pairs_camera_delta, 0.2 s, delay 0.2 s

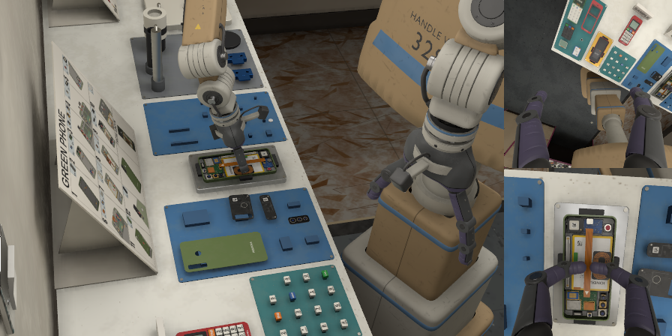R -22 -10 1564, 21 64 74, 25 70 -67, 4, tips 0 -11 130, 0 10 131. L 218 70 927, -6 72 69, -69 -53 49, 126, tips 0 75 146, 0 -74 147. Base. Camera 1096, 6 -72 -69

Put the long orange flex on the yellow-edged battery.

R: position x=+0 y=+0 z=+0 grip=+7 thumb thumb_x=+0 thumb_y=-4 thumb_z=+0 index index_x=+0 index_y=+4 index_z=+0 | L: position x=+0 y=+0 z=+0 | base forward=+0 left=+0 turn_left=+0.0
